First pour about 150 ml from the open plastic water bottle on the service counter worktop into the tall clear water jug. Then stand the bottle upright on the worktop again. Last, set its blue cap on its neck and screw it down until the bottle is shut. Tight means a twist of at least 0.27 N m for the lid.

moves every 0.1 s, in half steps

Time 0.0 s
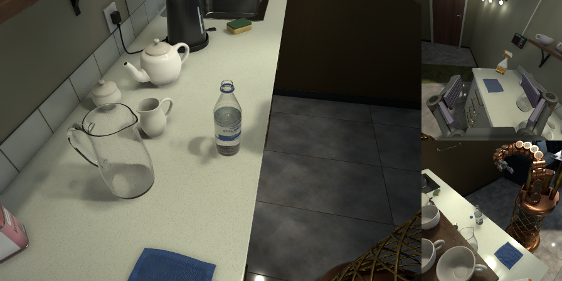C546 R575539352437507423427462556096e661524368

hold
R493506505500502497500
R486516512499506496500
R472532527498512490500
R457548540497518485500
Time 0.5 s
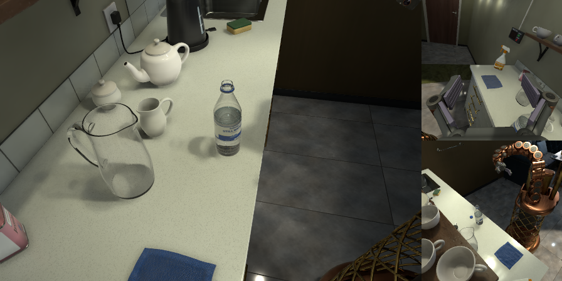C546 R571544356433510426428467561096e660524369

R445560550498522480500
R438568558497524478500
R436570559498526477500
R436570559498528477500
R438570558498528477500
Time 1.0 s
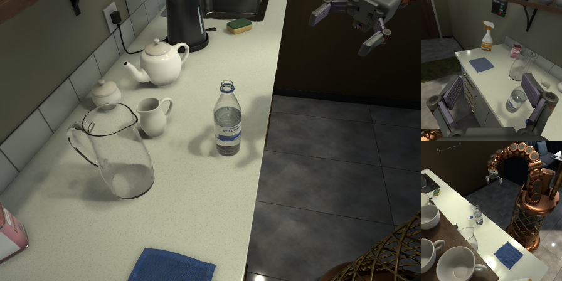C546 R554562371422522441438482576096e649526375

R437570561498528477500
R437570561498528477500
R439570559498528477500
R441570558498528477500
R443566554498526480500
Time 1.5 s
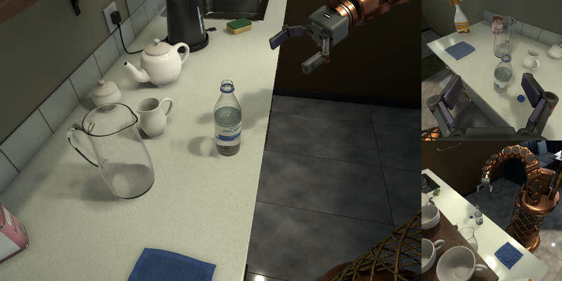C546 R538581387417538459454496589096e635528381

R452552543499522484500
R467536530501516487500
R483518514500510493500
R493508505
R498502501
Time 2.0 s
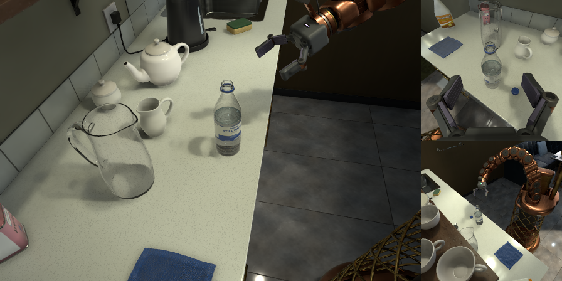C546 R532587392416543466463500593096e627530383

hold
hold
R496506498500500497500
R489516495502500496500
R478536489504500492500
R467556484505500487500
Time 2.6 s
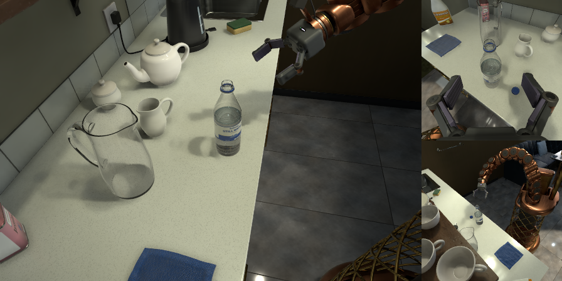C546 R530591391418546467463500593096e623530383

R458570478506500484500
R454572476507500483500
R454566479507502485500
R454558479506502488500
R456548482
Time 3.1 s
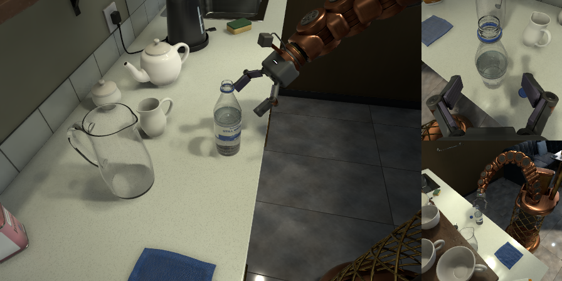C546 R518609386425559469462500593096e606535382

R457538484502500496500
R460528484
R461524486
R469520487
R480514492
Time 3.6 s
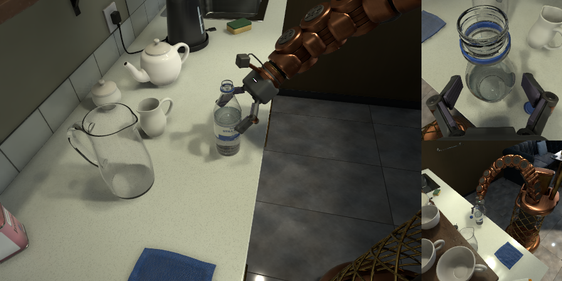C546 R507617382426560470462500593096e595540382

R491508494
hold
hold
R500498500500500500460
hold
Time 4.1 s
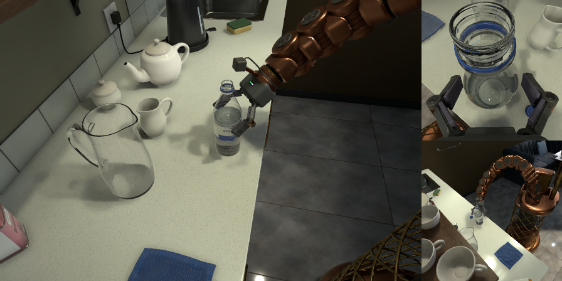C546 R506618381426560470463500593096e594541381

hold
hold
hold
hold
hold
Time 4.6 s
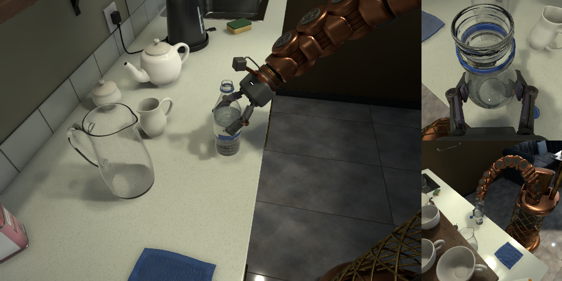C546 R506618381426560470462500593065e594541381

hold
hold
hold
R500502497
R499492491500502500500
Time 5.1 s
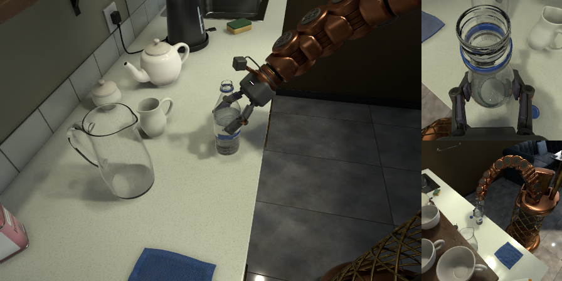C546 R506618381426560470463500593060e595541381

R494478480500506500500
R489454464500510500500
R489430452500514500500
R487418443501516502500
R485418437500518500500
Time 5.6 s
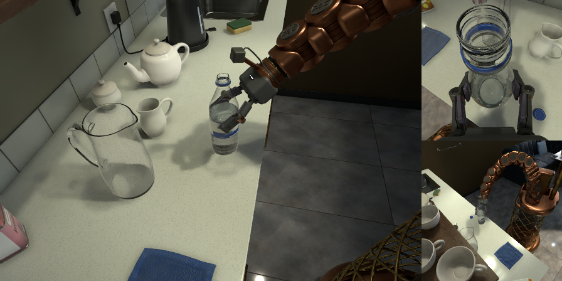C546 R504607372424560477471500596059e597530370

R479420439497516500500
R476426441496516501500
R470440443490514500500
R464450445484510499500
R453462450479506498500
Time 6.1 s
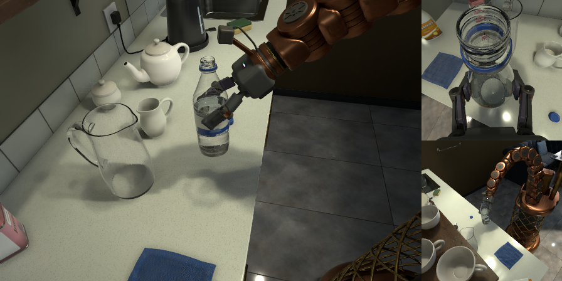C546 R497589356422560485485505599059e593516350

R445472453474504498500
R437484459472504498500
R433494459466502497500
R428498463464500498500
R429494464464500498500
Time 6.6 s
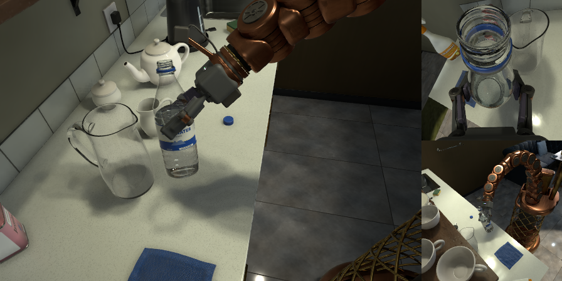C546 R479584343424557470489534593059e577518346

R430498463463500496500
R429496461463500496500
R429498464464500498500
R429496464463500499500
R432498469464502498500
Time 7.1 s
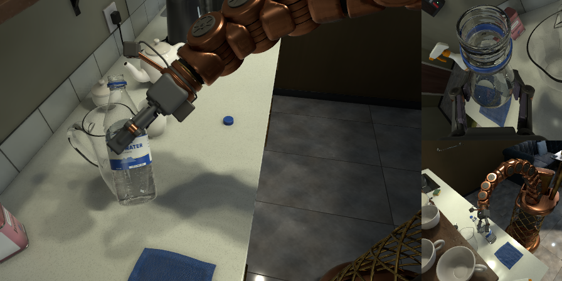C546 R460583332426547452490563577060e559529347

R439496472467502498500
R455498478476502500500
R470498489484502499500
hold
R497500502
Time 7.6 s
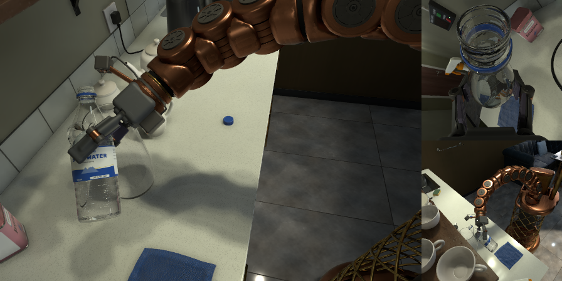C546 R449583326426539445493576564060e550536348

R501498504498500501500
hold
R501498502
hold
hold
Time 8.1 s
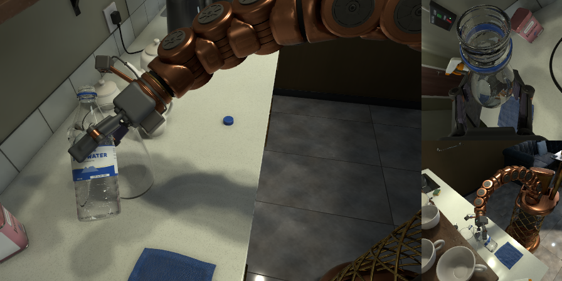C546 R449583327426539445492576564060e550537348

hold
hold
R501494502490500500500
R501492502482500498500
R500488500473500497500
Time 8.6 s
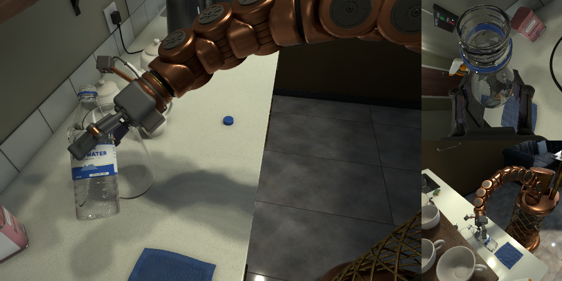C546 R449582327426536442493580559060e550538350

R500484497466500497500
R502492499463500496500
R501504502462500495500
R500506500461500496500
R500500497463500496500
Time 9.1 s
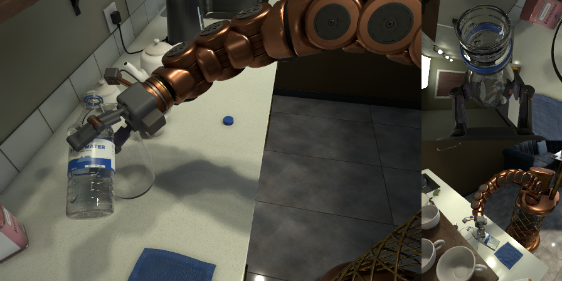C546 R449582326428518433496595530060e548547355

R500496500471500496500
R500494500476500497500
R500492500482500498500
R502490499487500499500
R502492499492500499500
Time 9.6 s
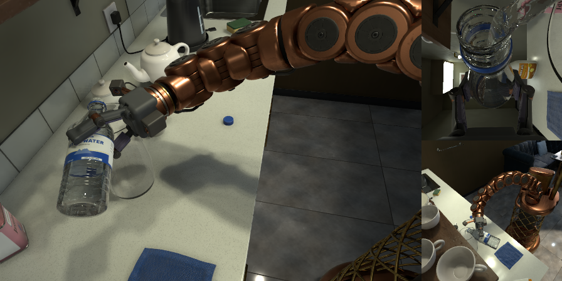C546 R449581326428506431499599510060e548552357

R500494500493500500500
R500494500493500500500
R500494500494500499500
R501494502494500499500
hold
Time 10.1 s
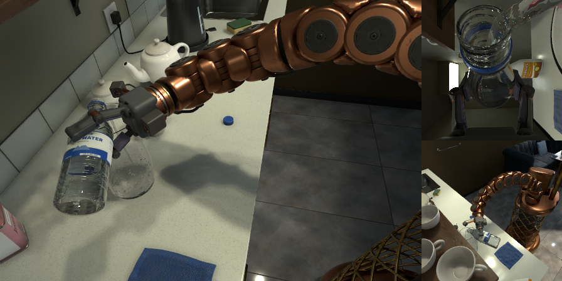C546 R449579326428503431500600505060e548553358

R500498500496500501500
hold
R500496500497500500500
hold
hold
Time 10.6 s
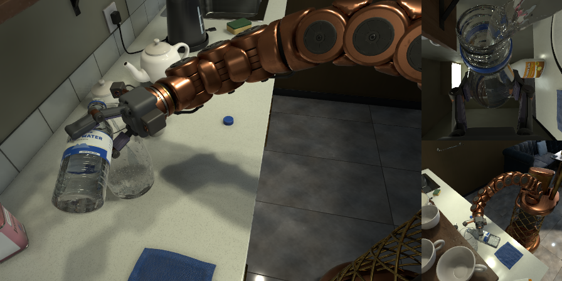C546 R449579326428501431500600502060e547553358

hold
hold
hold
hold
hold
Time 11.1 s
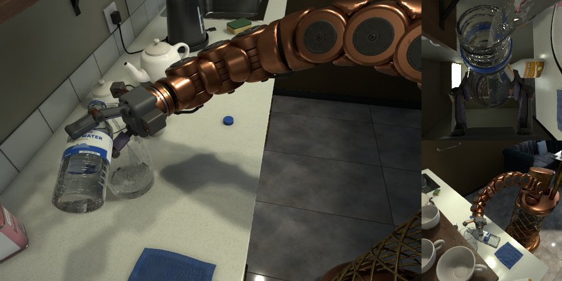C546 R449579326428501431500600502060e547553358

hold
hold
hold
hold
hold
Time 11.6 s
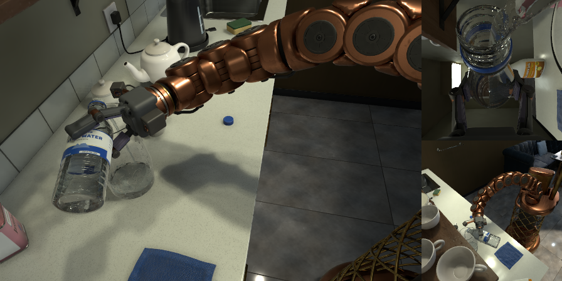C546 R449579326428501431500600502060e548553358

hold
hold
hold
hold
hold
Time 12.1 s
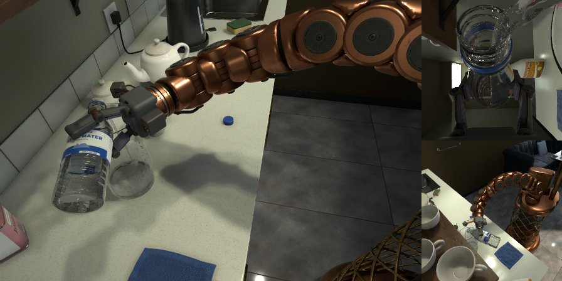C546 R449579326428501431500600502060e548553358

hold
hold
hold
hold
hold
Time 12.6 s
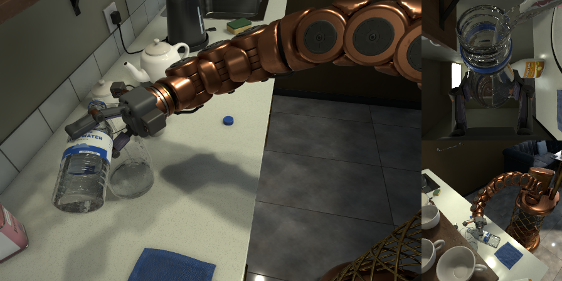C546 R449579326428501431500600502060e548553358

hold
hold
hold
hold
hold
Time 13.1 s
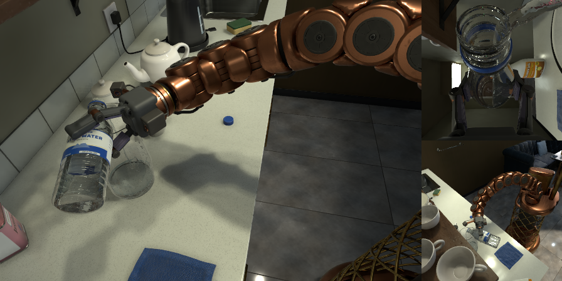C546 R449579326428501431500600502060e547553358

hold
hold
hold
hold
hold
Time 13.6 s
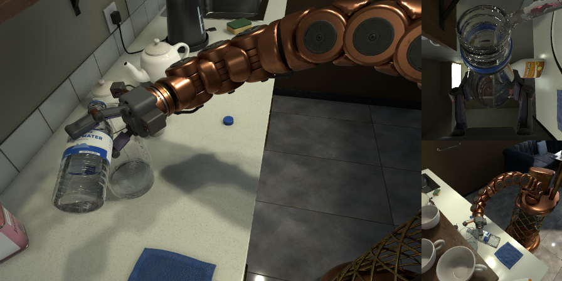C546 R449579326428501431500600502060e548553358

hold
hold
hold
hold
hold
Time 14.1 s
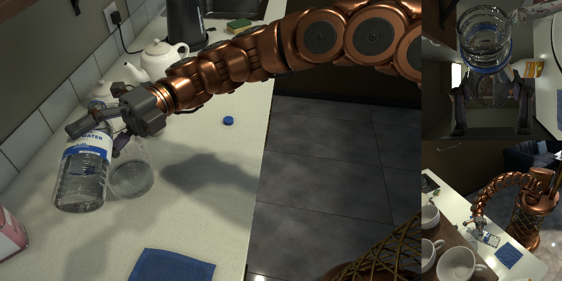C546 R449579326428501431500600502059e548553358

R500502500506500501500
R500506500511500502500
R500510500518500502500
R500512500526500502500
R503510500531500503500
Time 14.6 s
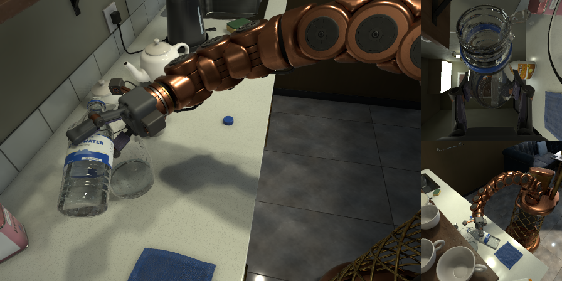C546 R449581327428510432498599516059e548551357

R502506499535500505500
R502496499535500505500
R501492502537500504500
R501496502537500504500
R501504502534500503500
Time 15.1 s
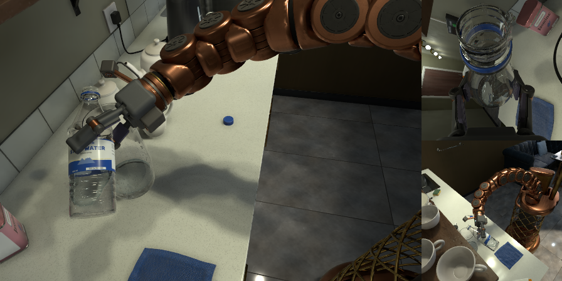C546 R449581327427527437494589545059e549541352

R500506500526500502500
R500504500517500503500
R500504500514500502500
R500502500511500502500
hold
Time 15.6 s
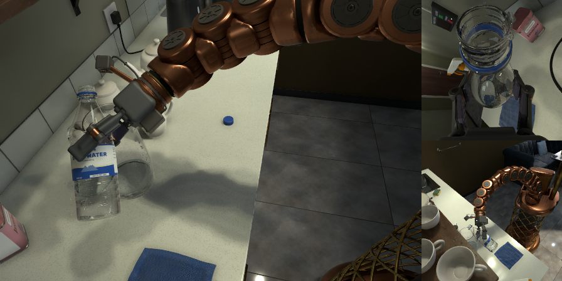C546 R449583327426538444492577563059e550537349

hold
hold
hold
hold
R500500500
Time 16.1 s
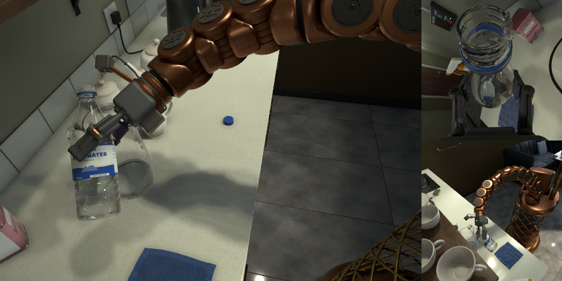C546 R449583327426538444492577564059e550537349

hold
hold
hold
hold
hold
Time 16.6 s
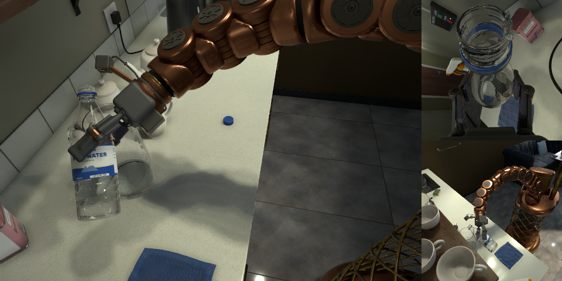C546 R449583327426538444492577564059e550537349

hold
R509500503506500501500
R520500508511498502500
R539498517519496503500
R552500522526494506500
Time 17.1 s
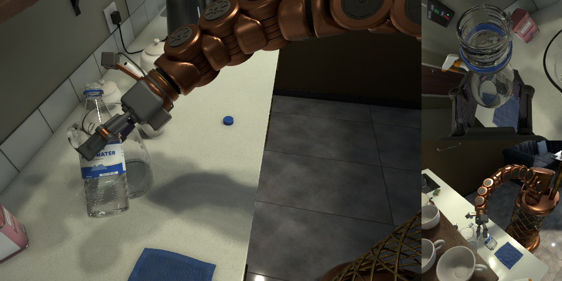C546 R453583329426542447490571570059e554534349

R563498524532494507500e549456493
R565498523533492506500
R569502525535492505500
R565498528536492506500
R565500528535492505500
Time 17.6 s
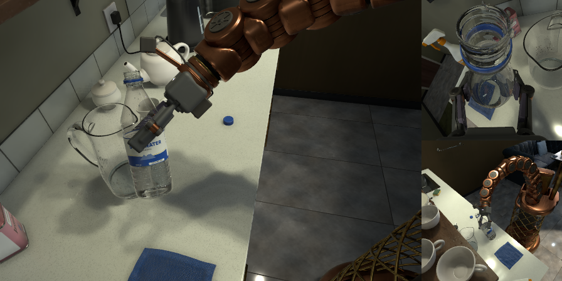C546 R471584336426552458481545587059e568523347

R566498525535492505500
R569502525536492506500
R565502528535492508500
R562510525531490505500
R558520523527490503500
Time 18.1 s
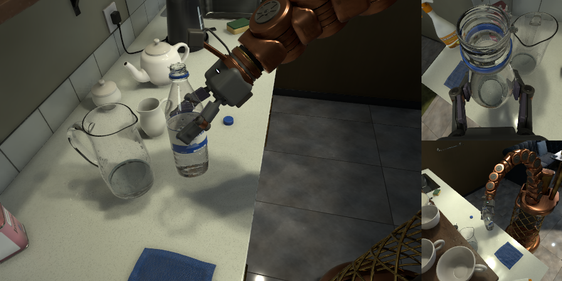C546 R488585343424558470473514595059e585516347

R551530521522488504500
R547546516517484503500
R540562516510482500500
R537570515504482499500
R535578512502480499500
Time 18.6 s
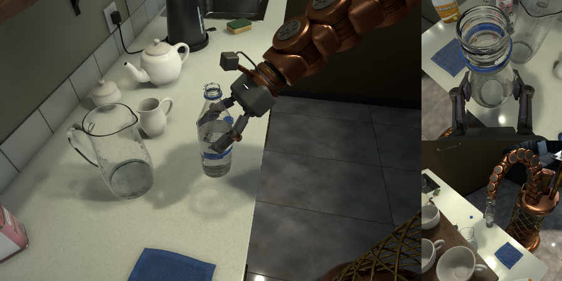C546 R500598347427560467460501592059e592523358

R534580510500480500500
R527572508500484500500
R522558507500486500500
R512542504
R506526501
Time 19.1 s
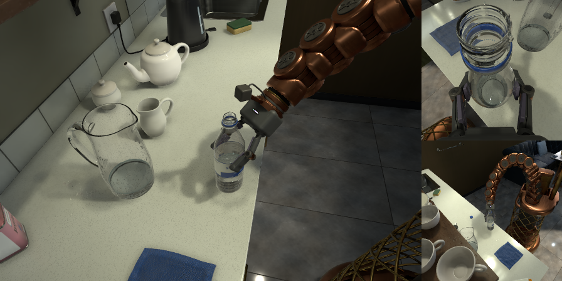C546 R506616350432560458448500585059e592536370

R502512499
R500506500502500499527
hold
hold
hold
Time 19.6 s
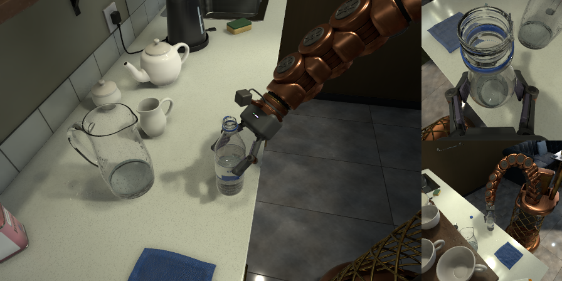C546 R506617350432560458447500585071e592538371

hold
hold
hold
hold
hold
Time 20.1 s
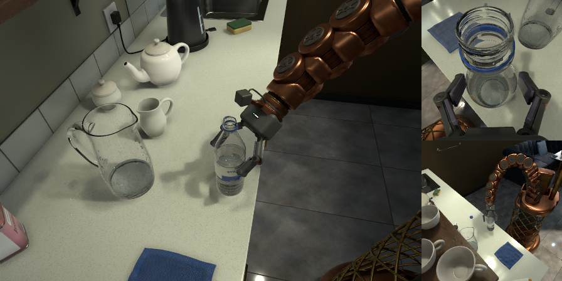C546 R506617350432560458448500585086e592538371

hold
hold
hold
hold
hold
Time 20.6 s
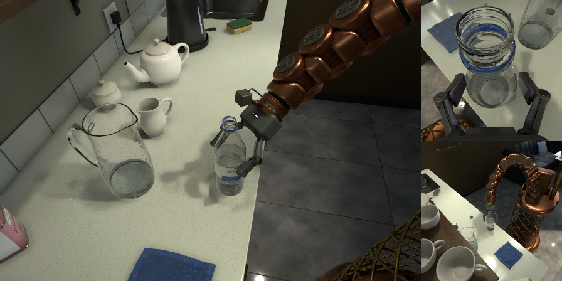C546 R506617350432560458448500585086e592538371

hold
hold
hold
hold
hold
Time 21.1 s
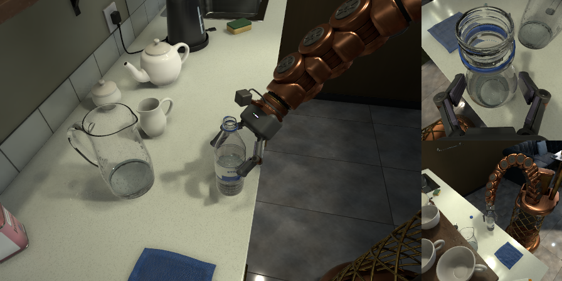C546 R506617350432560458448500585086e592538371

hold
hold
hold
hold
hold
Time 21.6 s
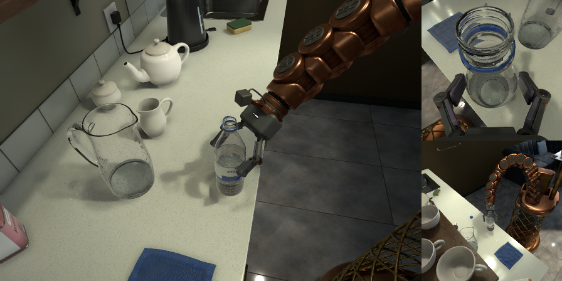C546 R506617350432560458448500585086e592538371

hold
hold
hold
hold
hold
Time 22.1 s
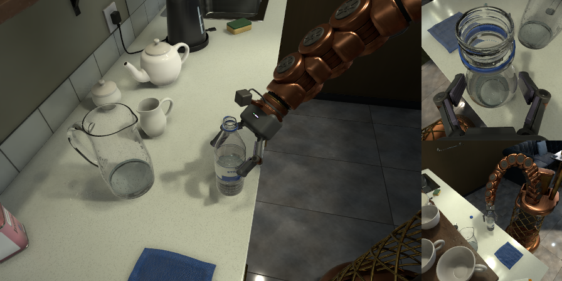C546 R506617350432560458448500585086e592538371

hold
hold
hold
hold
hold
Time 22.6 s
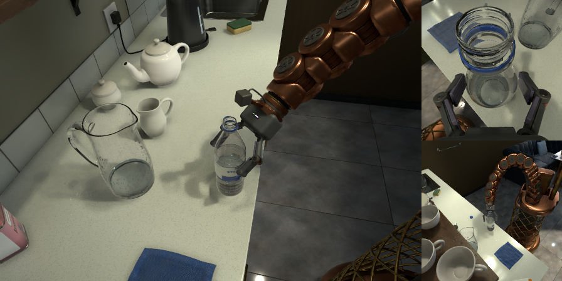C546 R506617350432560458448500585086e592538371

hold
hold
hold
hold
hold
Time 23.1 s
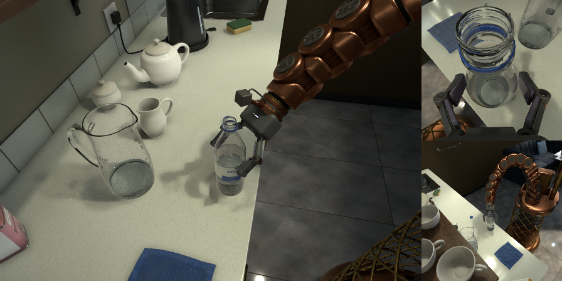C546 R506617350432560458448500585086e592538371

hold
hold
hold
hold
hold
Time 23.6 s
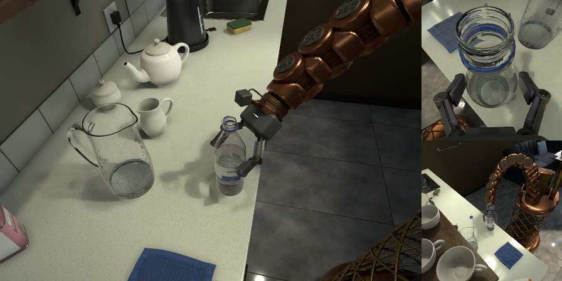C546 R506617350432560458448500585086e592538371

hold
hold
hold
hold
hold
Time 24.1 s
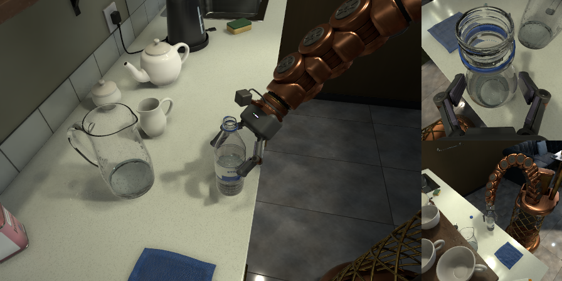C546 R506617350432560458448500585086e592538371

hold
hold
hold
hold
hold
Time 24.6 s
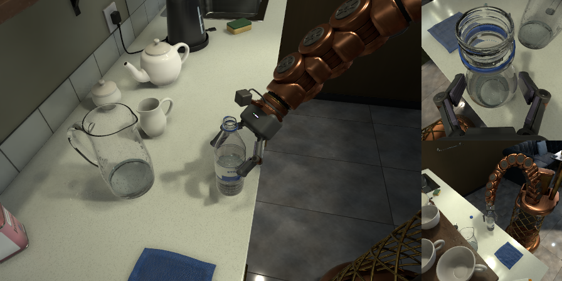C546 R506617350432560458448500585086e592538371

hold
hold
hold
hold
hold
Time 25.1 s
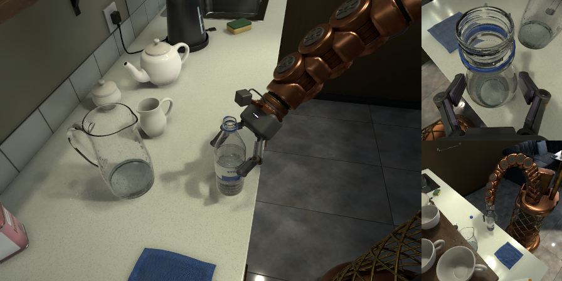C546 R506617350432560458448500585086e592538371

hold
hold
R511494505
R525484514500498500503
R544468528500498500503
